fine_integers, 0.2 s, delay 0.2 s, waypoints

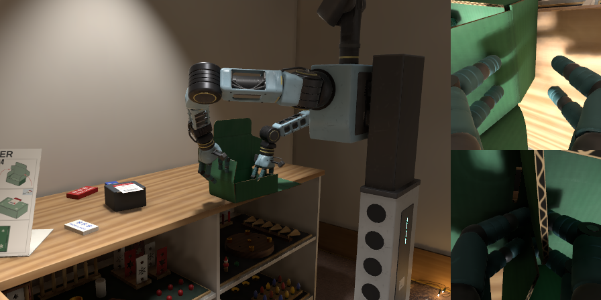R 457 -90 776, 10 11 -99, -5 99 10, 0, tips 18 -1 127, 19 13 129, -19 8 127, -19 -9 127. L 475 163 871, 10 -48 -87, 15 87 -47, 49, tips 19 33 131, 19 -32 131, -19 -33 131, -19 33 131. Base. Camera -527 1220 1230, 66 -73 -18, -74 -67 0
45668,-9028,77636,-655,30325,1576,0,1813,-89,12721,1857,1297,12868,-1857,763,12693,-1857,-866,12662,47473,16311,87071,1832,29098,-7429,4880,1863,3289,13111,1857,-3211,13082,-1857,-3296,13134,-1857,3308,13086,0,0,0

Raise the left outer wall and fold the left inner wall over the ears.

45495,-9044,76863,-691,30378,1519,0,1835,707,12326,1857,310,12554,-1857,-125,12295,-1857,-186,12422,48640,15417,86508,2116,29653,-8464,5824,1863,3297,13110,1857,-4115,13160,-1857,-3359,13098,-1857,3328,13090,-30,-18,-4
